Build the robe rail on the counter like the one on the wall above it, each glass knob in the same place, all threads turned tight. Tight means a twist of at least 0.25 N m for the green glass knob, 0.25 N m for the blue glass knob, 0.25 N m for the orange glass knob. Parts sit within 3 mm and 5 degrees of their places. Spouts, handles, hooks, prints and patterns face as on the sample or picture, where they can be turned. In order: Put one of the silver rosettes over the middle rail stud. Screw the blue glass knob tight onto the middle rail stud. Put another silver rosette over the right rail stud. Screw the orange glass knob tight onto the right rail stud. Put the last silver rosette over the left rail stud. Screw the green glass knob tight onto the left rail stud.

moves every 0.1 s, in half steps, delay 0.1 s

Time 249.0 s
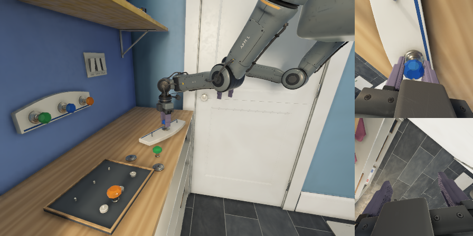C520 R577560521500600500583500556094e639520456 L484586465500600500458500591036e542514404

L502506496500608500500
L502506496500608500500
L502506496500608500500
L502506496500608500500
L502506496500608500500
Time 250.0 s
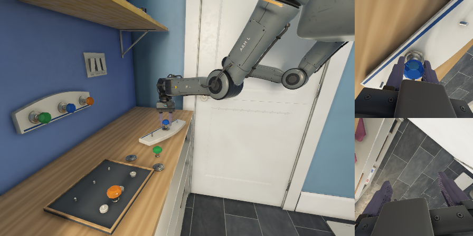C520 R577560521500600500583500556094e639520456 L484587465500600500600500497036e537518393

L501508497500608500500
L501508497500608500500
L501508497500608500500
L501508497500608500500
L501508497500608500500
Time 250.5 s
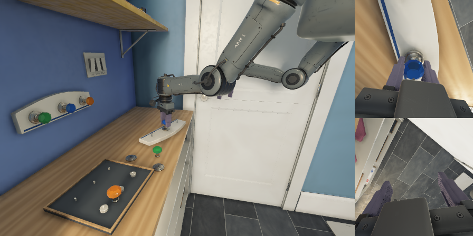C520 R577560521500600500583500556094e639520456 L484587465500600500559500419036e530515392

L502508496500608500500
L502508496500606500500
L502508496500606500500
L503508498500608500500
L503508498500608500500
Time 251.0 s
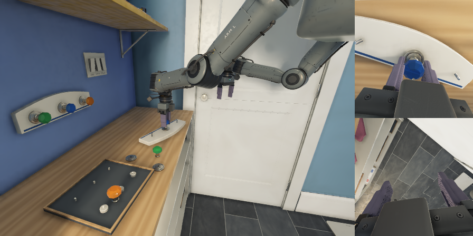C520 R577560521500600500583500556094e639520456 L484587465500600500453500412036e519508394

L502508496500608500500
L502508496500600500500
L502508496500562500500
L502508496500522500500
hold
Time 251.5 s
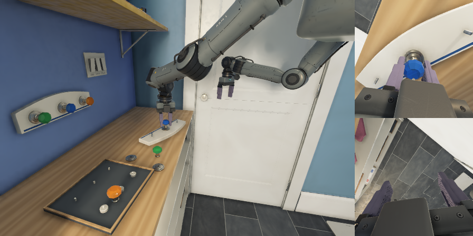C520 R577560521500600500583500556094e639520456 L484587465500600500402500479036e512501395

hold
L502508496500500500513
hold
hold
hold
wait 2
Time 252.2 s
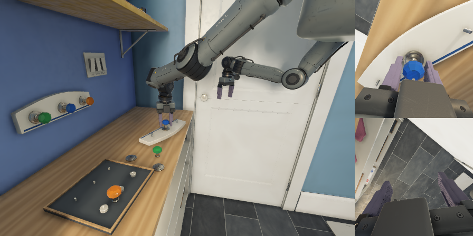C520 R577560521500600500583500556094e639520456 L484588464500600500402500481049e512501395

hold
hold
hold
L501498502500456500500e515512498
L501496502500410500500
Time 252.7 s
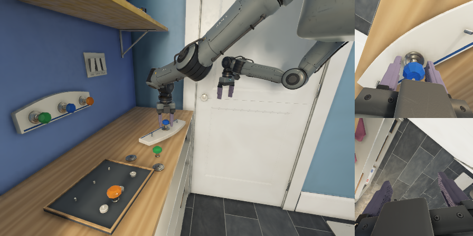C520 R577560521500600500583500556094e639520456 L484587464500600500403500476049e512501395

L503498501500396500500
L499498498498394501500e529526495
L498498501500394500500
L500500500500394500500
L500500500500396500500
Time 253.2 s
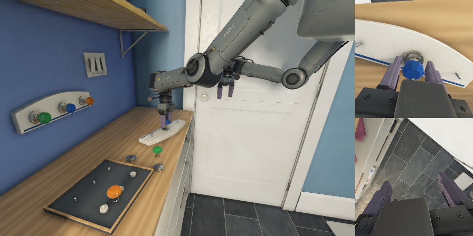C520 R577560521500600500583500556094e639520456 L484587464500600500468500405049e519508394

L500500500500396500500e542528492
L500500500500394500500
L502500499498394501500
L500500500499396503500
L499500503501396502500
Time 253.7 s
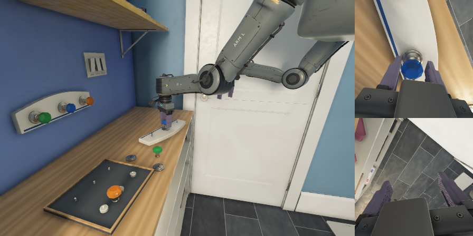C520 R577560521500600500583500556094e639520456 L484587464500600500564500423049e529514392

L500500500500394500500
L500500500500394500500
L498500501500396500500
L501500502500396500500
L500500500498396501500
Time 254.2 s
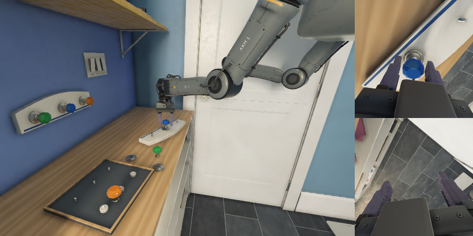C520 R577560521500600500583500556094e639520456 L484587464501600500599499513049e536517392

L500500500498396501500
L500500500501394502500
L500500500501394502500
L500502500500396500500
L498500501500396500500
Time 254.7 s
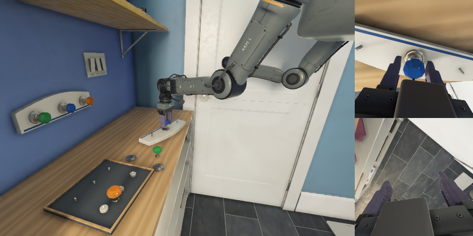C520 R577560520500600500583500556094e639520456 L484587464500600500541500591049e540518395

L498498501500394500500
L500500500500394500500
L500500500498396501500
L500500500497396499500
L499500503500394500500
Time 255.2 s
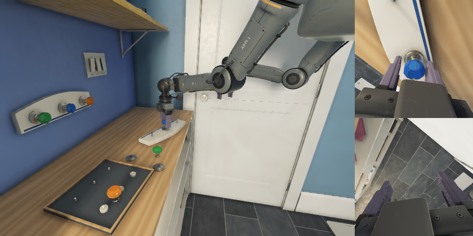C520 R577560521500600500583500556094e640520456 L484587464500600500444500583049e542514402

L498500501500394500500
L500500500500396500500
L500500500500396500500
L500500500498394501500
L500500500498394501500
